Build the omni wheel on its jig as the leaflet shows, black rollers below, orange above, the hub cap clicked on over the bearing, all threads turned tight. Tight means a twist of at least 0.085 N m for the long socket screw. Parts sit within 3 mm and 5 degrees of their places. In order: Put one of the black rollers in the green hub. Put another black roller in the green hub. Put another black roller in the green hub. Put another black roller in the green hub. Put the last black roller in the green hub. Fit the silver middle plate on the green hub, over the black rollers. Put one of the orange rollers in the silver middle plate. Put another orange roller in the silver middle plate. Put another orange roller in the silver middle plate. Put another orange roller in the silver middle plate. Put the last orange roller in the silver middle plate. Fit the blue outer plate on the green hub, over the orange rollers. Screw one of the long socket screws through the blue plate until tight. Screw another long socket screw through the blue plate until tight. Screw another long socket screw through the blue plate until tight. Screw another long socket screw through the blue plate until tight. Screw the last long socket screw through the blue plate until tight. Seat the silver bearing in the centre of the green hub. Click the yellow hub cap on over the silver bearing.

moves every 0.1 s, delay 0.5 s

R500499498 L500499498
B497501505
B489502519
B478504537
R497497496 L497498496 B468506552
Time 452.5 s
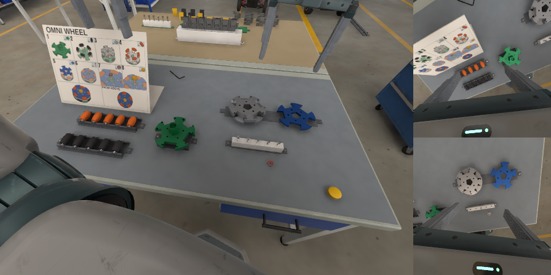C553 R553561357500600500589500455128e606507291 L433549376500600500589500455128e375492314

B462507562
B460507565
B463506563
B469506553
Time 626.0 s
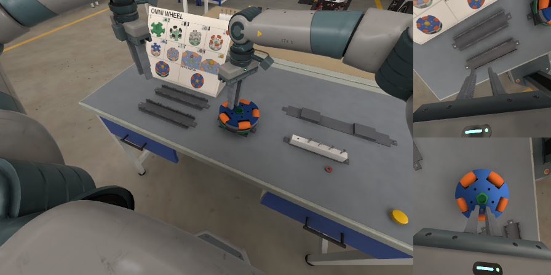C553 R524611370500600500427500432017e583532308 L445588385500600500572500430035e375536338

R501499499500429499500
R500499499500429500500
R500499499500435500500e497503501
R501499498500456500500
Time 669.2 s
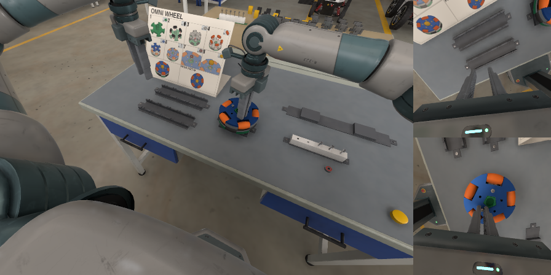C553 R531611357500600500573500568008e598544304 L445588385500600500572500430035e375536338

R500499499501572500500
R500499499500572501500
R500499499500572501500
R500499499501573501500
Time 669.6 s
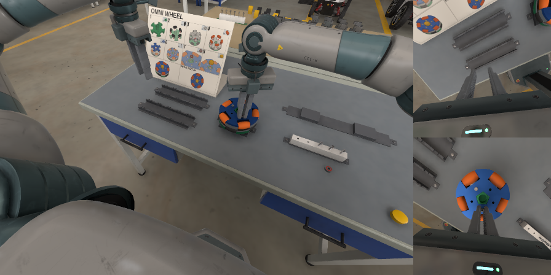C553 R531611357500600500600500495008e598542304 L445588385500600500572500430035e375536338

R500499499501573500500
R500499499501572500500e498493500
R500499499501572500500
R500499499501572500500
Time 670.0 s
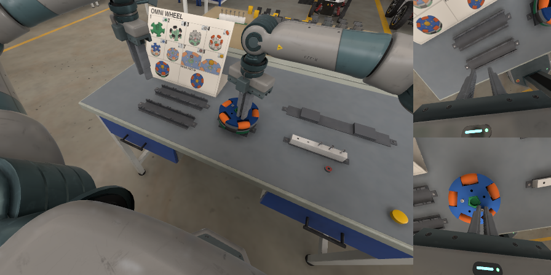C553 R531611357500600500562500422008e598540304 L445588385500600500572500430035e375536338

R500499499501572500500
R500499499501572501500
R500499499501572501500
R500499499501572501500e497491500
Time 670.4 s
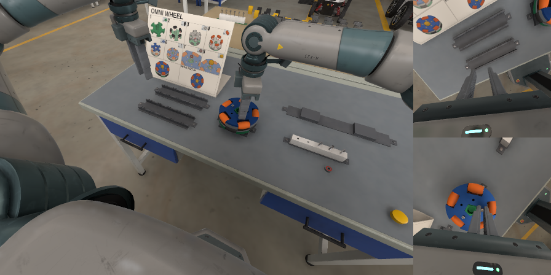C553 R531611357500600500481500402008e598539304 L445588385500600500572500430035e375536338

R501499499500572500500
R500499499500572500500
R501499499500572500500
R501499499500573500500
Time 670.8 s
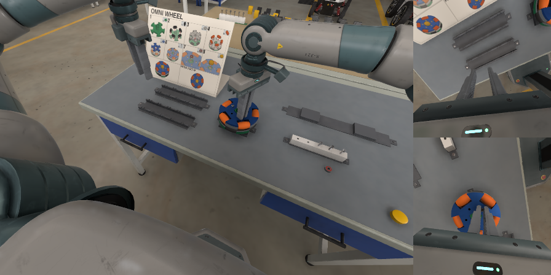C553 R531611357500600500414500449008e597536304 L445588385500600500572500430035e375536338

R501498499500573500500
R501498499501572500500
R500498499501572500500
R500498499501571500500
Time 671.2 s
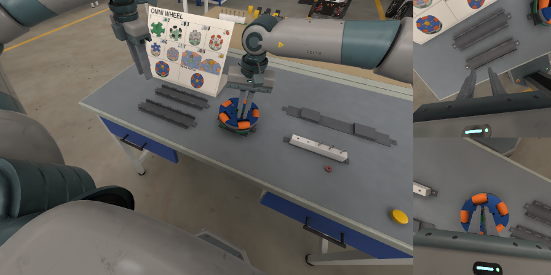C553 R531611357500600500405500532008e597533304 L445588385500600500572500430035e375536338

R501498499500556500500
R501498499500532500510
R501498499500496500509
R500499498500463500500
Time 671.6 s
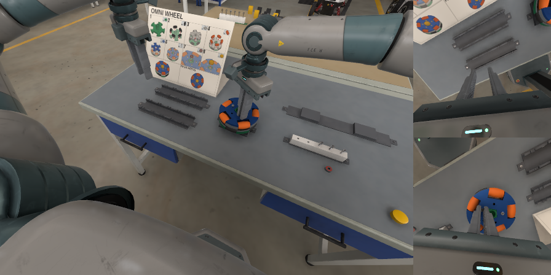C553 R531611357500600500462500592008e596529303 L445588385500600500572500430035e375536338

R500500498500440500500
R500499498500431500500
R501499499500429500500
R501499499500429500500
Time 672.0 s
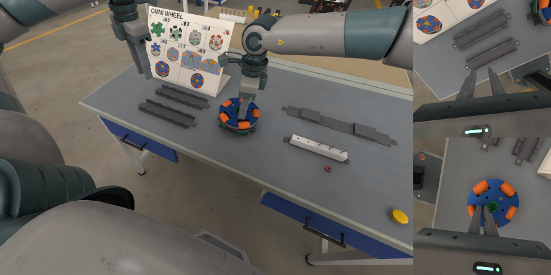C553 R531611357500600500529500596018e595526303 L445588385500600500572500430035e375536338

R500499499500428500500e500510502
R500499499501428500500
R500499498501429500500
R501500498500429500500
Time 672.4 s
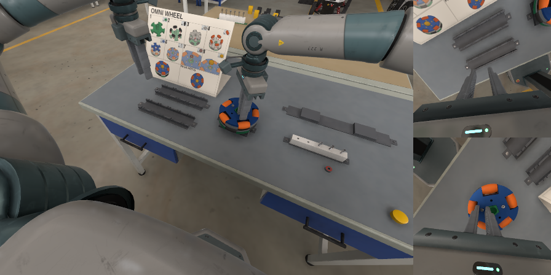C553 R531611357500600500475500597017e596529303 L445588385500600500572500430035e375536338

R501499499500429500500
R501499499500429500500
R500499499500429500500
R500499498500429500500
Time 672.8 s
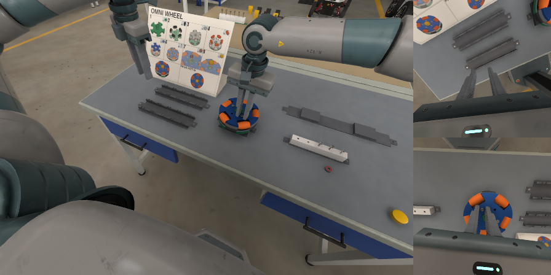C553 R531611357500600500411500545017e597532304 L445588385500600500572500430035e375536338

R500499498500428500500
R500499499500429500500
R500499499501429500500
R501499499501429500500
